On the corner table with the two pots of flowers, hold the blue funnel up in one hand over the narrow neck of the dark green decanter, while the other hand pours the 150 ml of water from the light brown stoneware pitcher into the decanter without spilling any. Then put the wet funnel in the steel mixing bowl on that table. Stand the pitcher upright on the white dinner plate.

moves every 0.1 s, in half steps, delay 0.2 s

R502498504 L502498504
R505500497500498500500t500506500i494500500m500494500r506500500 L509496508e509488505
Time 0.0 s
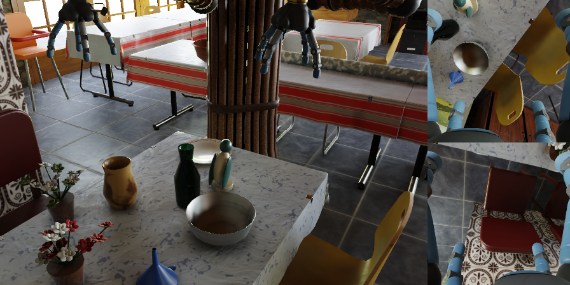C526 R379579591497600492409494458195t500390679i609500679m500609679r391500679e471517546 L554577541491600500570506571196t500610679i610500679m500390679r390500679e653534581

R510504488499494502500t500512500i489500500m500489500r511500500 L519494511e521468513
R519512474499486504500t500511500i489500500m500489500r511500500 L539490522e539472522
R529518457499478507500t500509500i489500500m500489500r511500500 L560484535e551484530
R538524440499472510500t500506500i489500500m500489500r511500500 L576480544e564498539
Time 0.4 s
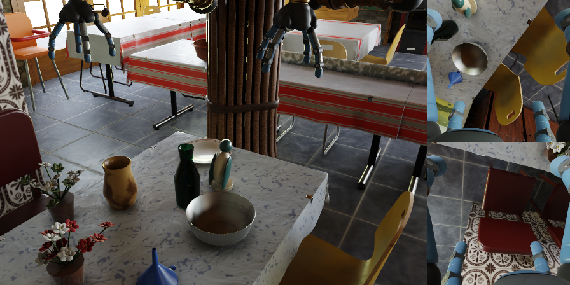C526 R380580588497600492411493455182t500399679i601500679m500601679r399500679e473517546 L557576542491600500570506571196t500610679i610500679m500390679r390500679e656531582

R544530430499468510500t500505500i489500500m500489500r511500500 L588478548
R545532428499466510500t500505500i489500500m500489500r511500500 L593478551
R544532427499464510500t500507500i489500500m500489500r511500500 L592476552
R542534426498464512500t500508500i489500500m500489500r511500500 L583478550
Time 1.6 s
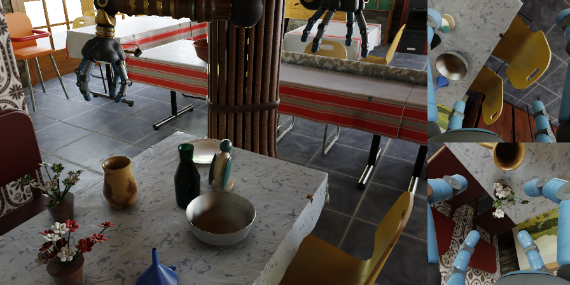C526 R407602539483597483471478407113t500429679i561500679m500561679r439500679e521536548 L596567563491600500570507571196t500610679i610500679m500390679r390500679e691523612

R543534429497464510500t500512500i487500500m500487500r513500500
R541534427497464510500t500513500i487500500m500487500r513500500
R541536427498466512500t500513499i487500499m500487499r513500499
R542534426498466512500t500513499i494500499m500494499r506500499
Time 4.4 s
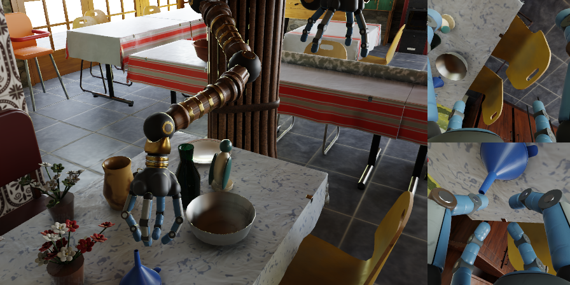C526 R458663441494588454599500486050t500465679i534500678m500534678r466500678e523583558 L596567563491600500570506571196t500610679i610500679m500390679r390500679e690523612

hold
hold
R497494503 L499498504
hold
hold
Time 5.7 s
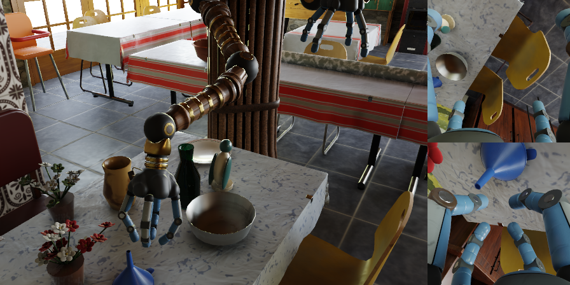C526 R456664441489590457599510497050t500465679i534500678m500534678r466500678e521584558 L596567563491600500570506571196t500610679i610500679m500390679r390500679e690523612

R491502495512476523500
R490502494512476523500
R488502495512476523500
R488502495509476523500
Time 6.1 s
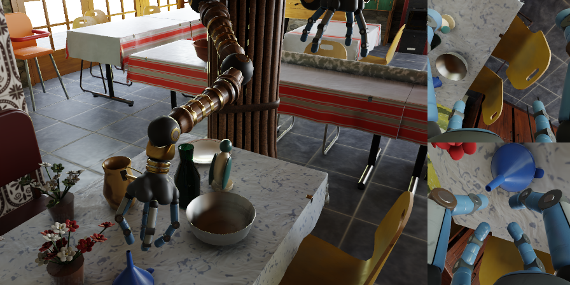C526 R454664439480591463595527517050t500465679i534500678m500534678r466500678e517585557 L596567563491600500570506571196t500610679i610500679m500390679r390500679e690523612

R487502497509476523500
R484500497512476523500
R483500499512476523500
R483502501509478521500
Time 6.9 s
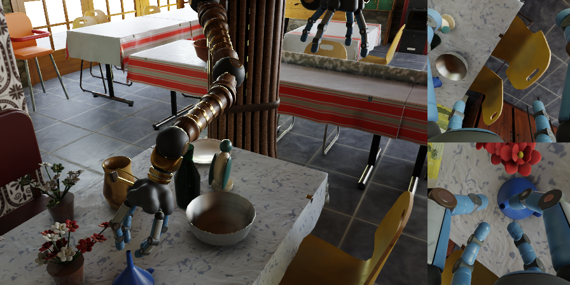C526 R446666437462587469570549553050t500465679i534500678m500534678r466500678e510588557 L596567563491600500570506571196t500610679i610500679m500390679r390500679e690523612

hold
R500498503500500500500
hold
Rt500503500i498500500m500498500r502500500
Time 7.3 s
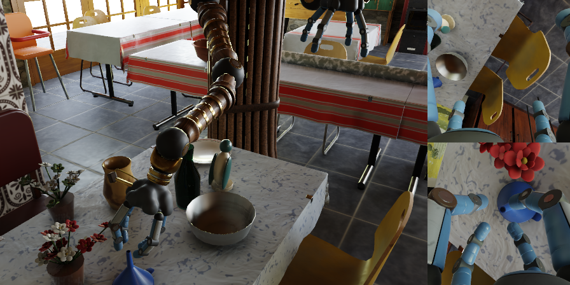C526 R445666437461587468567550555050t500465679i534500678m500534678r466500678e509589557 L596567564491600500570506571196t500610679i610500679m500390679r390500679e690523612

R497502503t500505500i496500500m500496500r504500500
R496512502t500505500
R493526502t500505500i496500500m500496500r504500500
R490536502t500504500i496500500m500496500r504500500
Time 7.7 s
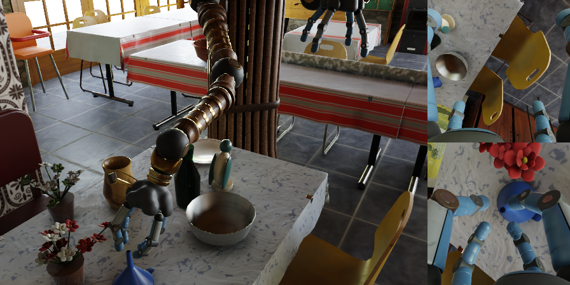C526 R445667437461587468567550555044t500468679i532500679m500532679r468500679e509589557 L596567564491600500570506571196t500610679i610500679m500390679r390500679e690523612

R489540504t500503498i496500498m500496498r504500498
R493540505500500500500t500512494i483500492m500483492r517500492
R495530506t500501500i499500500m500499500r501500500
R498516506t500507498i490500496m500490496r510500496
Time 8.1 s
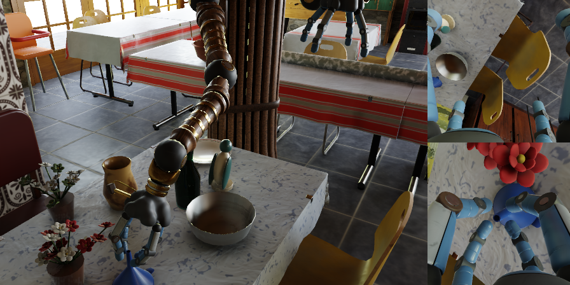C526 R444674437461587469567550555036t500473678i528500678m500528678r472500678e503590556 L596567563491600500570506571196t500610679i610500679m500390679r390500679e690523612

Rt500511494i484500491m500484491r516500491
R502498504t500496502i505500503m500505503r495500503
Rt500492504i511500506m500510506r489500506
Rt500491505i514500507m500512507r487500507
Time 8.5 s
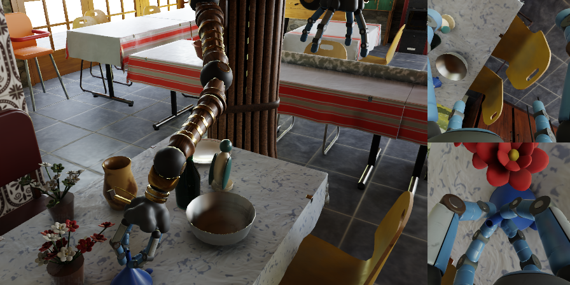C526 R443679437461587469567550555017t500481675i516500673m500518674r483500673e500591556 L596567563491600500570506571196t500610679i610500679m500390679r390500679e690523612

Rt500496502i506500503m500506503r494500503
Rt500499500m500501500r499500500
R502494507t500501499i499500499m500499499
hold
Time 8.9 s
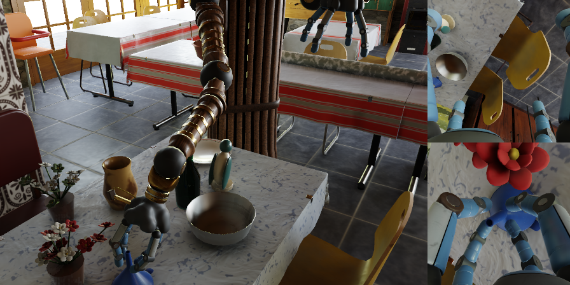C526 R443680437461587469567550555037t500472680i528500679m500528680r472500680e500591556 L596567563491600500570506571196t500610679i610500679m500390679r390500679e690523612

hold
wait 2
Rt500505500i496500500m500495500r505500500
hold
Rt500505500i496500500m500494500r505500500
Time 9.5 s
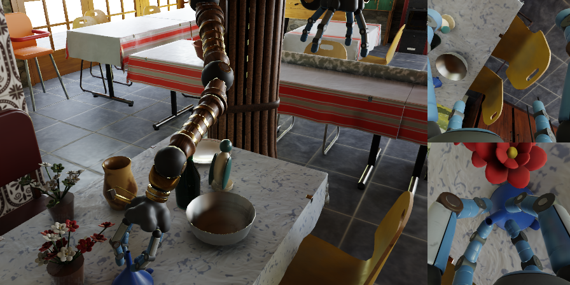C526 R443679437461587469567550555035t500473679i527500678m500527679r473500679e501591556 L596567563491600500570506571196t500610679i610500679m500390679r390500679e690523612

Rt500505500i496500500m500494499r505500500
Rt500505500i496500500m500494499r505500500
Rt500505500i496500500m500494500r505500500
Rt500500499i495500500m499500500r506500500
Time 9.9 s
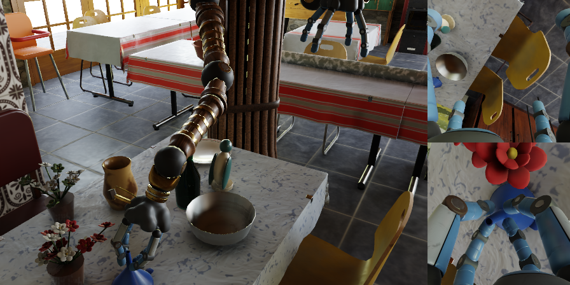C526 R443679437461587469567550555022t500479679i523500679m500521679r478500679e501591556 L596567563491600500570506571196t500610679i610500679m500390679r390500679e690523612

Rt500499499i495500500m500500499r506500500
Ri495500500r501500499
Rt500501500i499500500m500498500r503500499
Rt500513494i483500490m500482491r519500489
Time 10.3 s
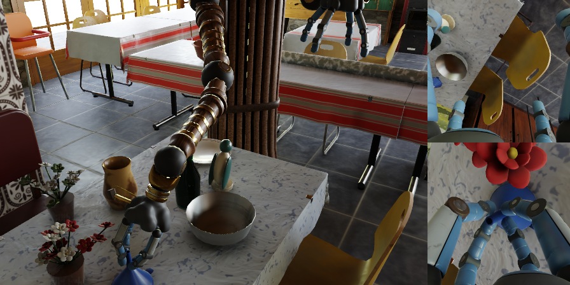C526 R443679437461587469567550555021t500480679i518500679m500520679r483500680e501591556 L596567564491600500570506571196t500610679i610500679m500390679r390500679e690523612

Rt500522487i471500479m500469480r532500478
Rt500523486i468500477m500468478r534500476
Rr533501477
Rt500524484i466501475m500466475r536501473
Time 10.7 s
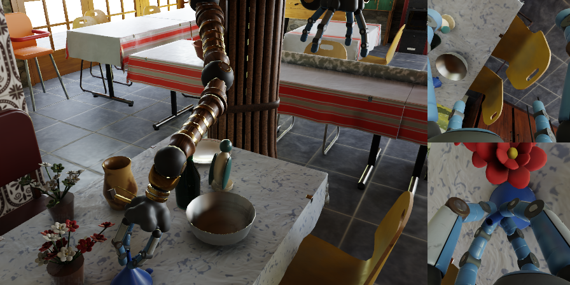C526 R443679437461587469567550555016t500481679i516500678m500517678r485499679e501591556 L596567563491600500570506571196t500610679i610500679m500390679r390500679e690523612

Rt500527481i463501470m500462471r540501468
Rt500530479i459501466m499459467r543501464
R502494504t500529479 Lt500494500i494500500m500506500r506500500
R507484504i460501467 Lt500489500i489500500m500511500r511500500
R517468499496502502500 Lt500489500i488500500m500512500r512500500
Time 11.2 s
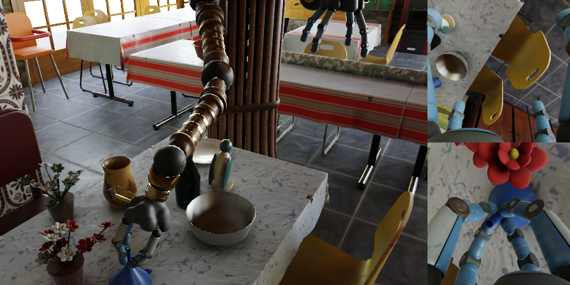C526 R443679437461587469568549555014t500483678i515499677m500516678r485499679e500591556 L596567564491600500570506571196t500610679i610500679m500390679r390500679e690523612

R526452494493502505500 Lt500491500i489500500m500511500r511500500
R532440488488504508500e536504513 Lt500494500i489500500m500511500r511500500
R533436483481508510500t500524484i462499470m500464472r541501467e538510517 Lt500495500i489500500m500511500r511500500
R528438479474510512500t500525483i461499468m500463470r542501465e538514520 Lt500495500i489500500m500511500r511500500
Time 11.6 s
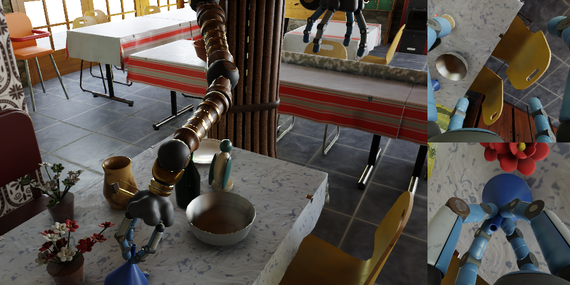C526 R446674436461586468568551553011t500484677i515500677m500515677r485500679e507590557 L596567563491600500570506571177t500598679i598500679m500402679r402500679e690523612

R522440477469510515500t500526482i459499466m500461469r544501463e537518521 Lt500493500i489500500m500511500r511500500
R517442480467510517500 Lt500492500i489500500m500511500r511500500
R516438482466508515500 Lt500491500i488500500m500512500r512500500
R512436486464506514500 Lt500491500i488500500m500512500r512500500
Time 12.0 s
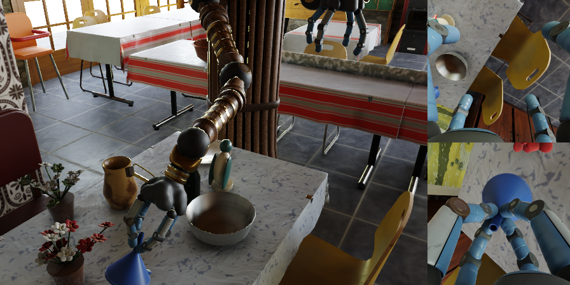C526 R453659431451575456565566538011t500484677i515500677m500515677r485500679e517594562 L596567564491600500570506571153t500590679i583500679m500417679r417500679e690523612

R508434491463506513500 Lt500491500i488500500m500512500r512500500
R503430497464506511500 L492498501t500491500i488500500m500512500r512500500
R497426503464504511500 L480498496500498503500t500491500i488500500m500512500r512500500
R495424509463502513500 L461498488503496508500t500491500i488500500m500512500r512500500
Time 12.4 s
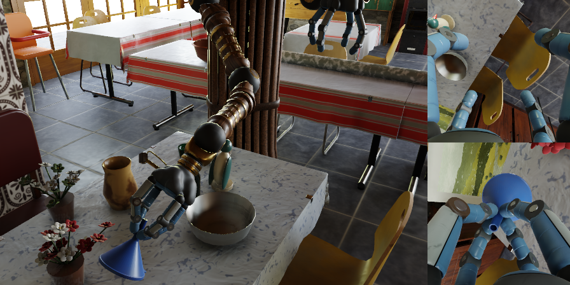C526 R455644426441556441560579515011t500484677i515500677m500515677r485500679e524601569 L596567563491600500570506571128t500578679i569500679m500431679r431500679e690523612

R490422515463500513500 L439498477505496512500t500488500i488500500m500512500r512500500
R483420520463498513500 L421500469507496514500t500488500i487500500m500513500r513500500
R479418527463498513500 L408500463507494516500t500488500i487500500m500513500r513500500
R474416536463498513500 L401500462507492519500t500487500i489500500m500511500r511500500
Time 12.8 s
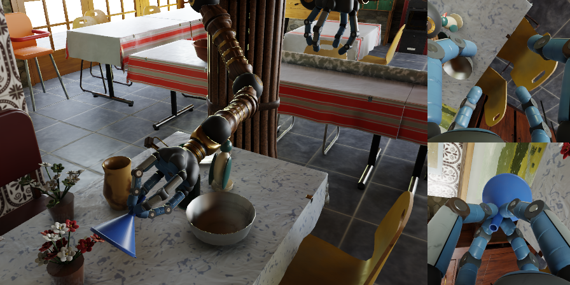C526 R455627427436533430553585492011t500484677i515500677m500515677r485500679e528609577 L588566560485599503568508573102t500566679i555500679m500445679r445500679e686524606

R474412543463496513500 L401500462507492519500t500487500i494500500m500506500r506500500
R469414552466494513500 L401498462507492519500t500487500i496500500m500504500r504500500
R468416559466490513500 L401500462507492519500t500496499i494500498m500506498r506500498
R467420566464488514500e457556550 L401500462506492521500t500488495i480500492m500520492r520500492
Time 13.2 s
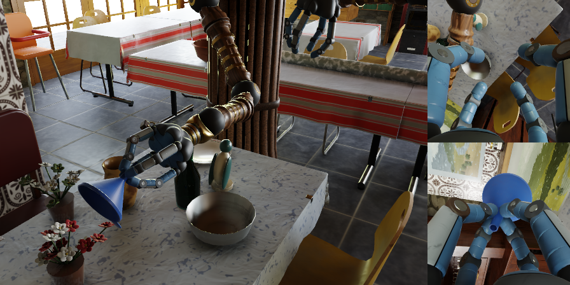C526 R450607433437507423546583470011t500484676i515500677m500515677r485500679e527619586 L566567552473596508563511577072t500550679i542500679m500458679r458500679e673529594

R465424575466488515500 L401500462506492521500t500496500i501500500m500499500r499500500
R464432582469486515500t500525483r544500462 L399502464507492519500t500491498i492500497m500508497r508500497
R466440589470482514500 L401502465507492519500t500504502i510500504m500490504r490500504
R465450596471480512500 L402502464506492521500t500502501e439530469
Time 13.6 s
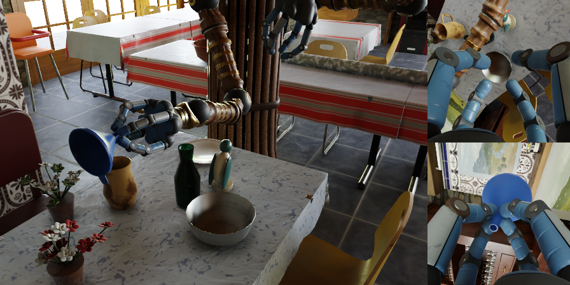C526 R444589447444482419542578453011t500484676i515500677m500515677r485500679e519631598 L544567543459590513557514581048t500538676i529500675m500471675r471500675e659534584

R467460603471476512500 L402502464506492521500i508500503m500492503r492500503e437528472
R471472604472474511500 L402502464506490521500e431530476
R473486603475472510500 L402504467506490521500e433534480
R475498600478468507500 L404504465506492521500e429532482
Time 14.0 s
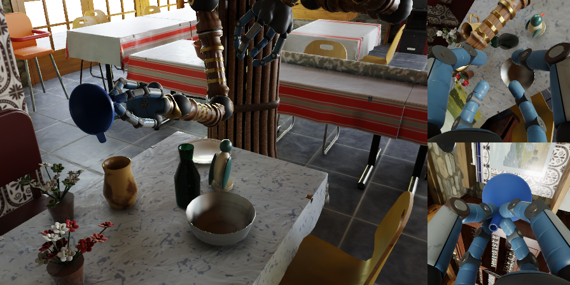C526 R439579466459461418544571445011t500484677i515500677m500515677r485499678e502643616 L521567534446583516550516585059t500540678i538500679m500462679r462500679e643539577

R477510598480466504500 L404506465507492522500
R476522596480466502500 L403508469507490522500
R479530592483466499500i459499465m501462469r545501462 L401510471506490521500
R480536591486466498500 L401514474507490519500
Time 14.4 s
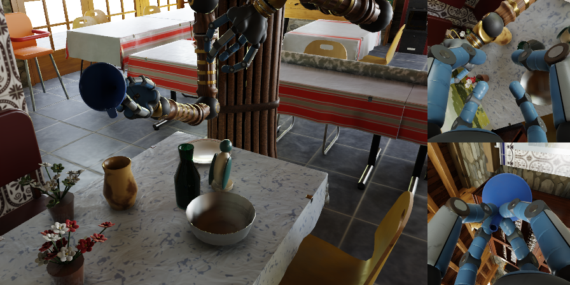C526 R435579488481447418554564446011t500484677i515500677m500515677r485499678e489650637 L498568526434573519543516589060t500540679i539500679m500461679r461500679e626546572

R480538591487464497500 L400516478507490519500
R483542588488464495500 L408520485504490520500
R485544585488464495500 L420520489504492520500
R488544579491466495500 L441518495504494514500
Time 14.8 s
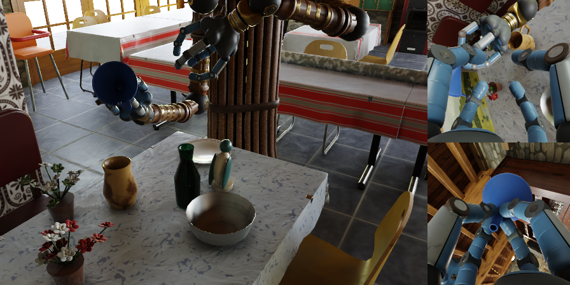C526 R432586507501439421569557456011t500484677i515500677m500515677r486500678e477651655 L475572520424562519535515592060t500540679i539500679m500461679r461500679e609552571

R488540569494468495500 L464512499502494510500
R493530554494474498500 L483504501
R496520536497484500500 L496500502
R497510521498492499500
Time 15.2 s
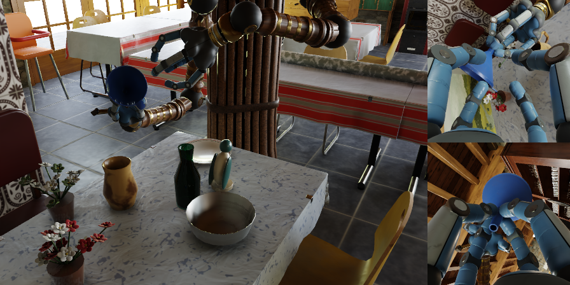C526 R430595524517434427581552472011t500484677i515500677m500515677r486500678e472650665 L461576518417553518530515594060t500540679i539500679m500461679r461500679e598558572

Rt499522486i461499468m500464472r542500465
Rt499517490i467498475m500471479r536500472
R500498503499500502500t499516491i469498477m500473481r534500474
hold
